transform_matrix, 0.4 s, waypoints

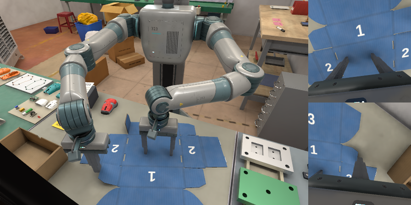R 799 -128 32, 0 0 -100, 17 -99 0, 0. L 675 70 15, 0 0 -100, 12 -99 0, 90. Base. Camera 1077 146 595, -76 -17 -63, -21 98 -1
right matrix: 0.985 0.171 0.001 0.799 0.171 -0.985 0.004 -0.128 0.001 -0.004 -1.000 0.032; gripper: 0.000
left matrix: 0.993 0.117 0.001 0.675 0.117 -0.993 0.001 0.070 0.001 -0.001 -1.000 0.015; gripper: 0.090
base: 0.000 0.000 0.000

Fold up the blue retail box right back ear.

right matrix: 0.985 0.165 -0.041 0.796 0.170 -0.957 0.237 -0.100 -0.001 -0.240 -0.971 0.061
left matrix: 0.994 0.113 -0.002 0.675 0.113 -0.994 0.001 0.068 -0.002 -0.001 -1.000 0.002
